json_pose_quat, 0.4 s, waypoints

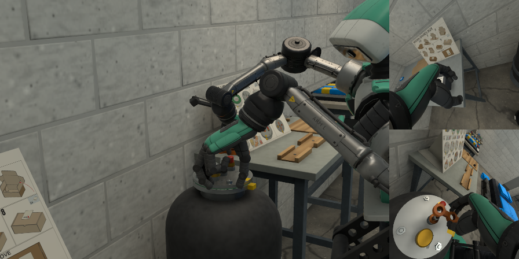R 480 -161 116, 0 0 -100, -23 -97 0, 23, tips 16 28 124, 24 65 126, 7 66 125, -10 43 56, -22 41 51. L 339 401 230, 0 -1 -100, -99 -17 1, 44, tips 15 -17 125, 24 -76 125, 6 -77 125, -10 -40 66, -22 -39 60. Base. Camera 93 1223 567, 34 -91 -26, -94 -34 -3
{"right": {"position": [0.480, -0.161, 0.116], "rotation": [0.001, -0.993, 0.118, 0.001], "gripper": 0.023, "thumb": [0.016, 0.028, 0.124], "index": [0.024, 0.065, 0.126], "middle": [0.007, 0.066, 0.125], "ring": [-0.010, 0.043, 0.056], "little": [-0.022, 0.041, 0.051]}, "left": {"position": [0.339, 0.401, 0.230], "rotation": [0.005, 0.765, -0.644, 0.002], "gripper": 0.044, "thumb": [0.015, -0.017, 0.125], "index": [0.024, -0.076, 0.125], "middle": [0.006, -0.077, 0.125], "ring": [-0.010, -0.040, 0.066], "little": [-0.022, -0.039, 0.060]}, "base": [0.000, 0.000, 0.000]}

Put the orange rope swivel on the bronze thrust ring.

{"right": {"position": [0.485, -0.162, 0.116], "rotation": [0.002, -0.993, 0.118, 0.001], "gripper": 0.008, "thumb": [0.018, 0.049, 0.118], "index": [0.022, 0.055, 0.123], "middle": [0.006, 0.057, 0.121], "ring": [-0.010, 0.044, 0.056], "little": [-0.021, 0.041, 0.051]}, "left": {"position": [0.339, 0.399, 0.231], "rotation": [0.005, 0.764, -0.645, 0.002], "ring": [-0.010, -0.040, 0.067], "little": [-0.021, -0.040, 0.059]}}
